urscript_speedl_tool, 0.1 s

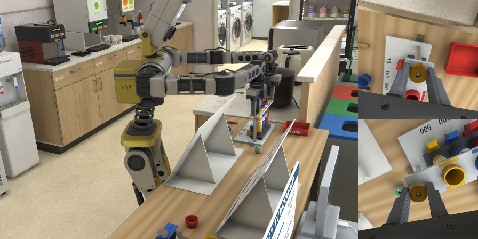R 328 641 1669, 0 100 0, 61 0 79, 28. L 428 642 1870, 0 100 0, 88 0 -47, 29. Base. Camera 804, -1 37 93, 100 4 0

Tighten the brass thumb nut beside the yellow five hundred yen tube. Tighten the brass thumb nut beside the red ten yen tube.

speedl(in_tool([0.001, 0.003, 0.002, 0.00, 0.00, 1.84]), a=5) # right
rq_move(254) # right
speedl(in_tool([0.000, 0.000, 0.000, 0.01, 0.01, 2.02]), a=5) # left
rq_move(255) # left
set_base([0.000, 0.000, 0.00])
